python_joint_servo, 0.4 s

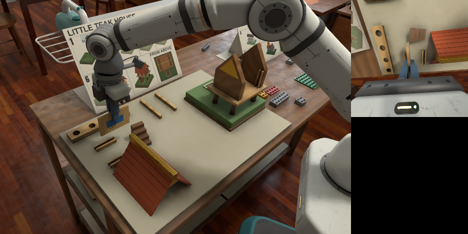R joints -11 47 67 0 65 -54, 721 134 132, 0 1 -100, -91 42 0, 5. Torso joints 464. Base. Camera 346 620 651, 27 -71 -66, -92 -40 5
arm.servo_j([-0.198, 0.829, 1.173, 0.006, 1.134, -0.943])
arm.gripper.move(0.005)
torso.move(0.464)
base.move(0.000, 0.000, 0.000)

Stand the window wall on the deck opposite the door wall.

arm.servo_j([-0.138, 0.563, 1.520, 0.006, 1.057, -1.003])
arm.gripper.move(0.000)
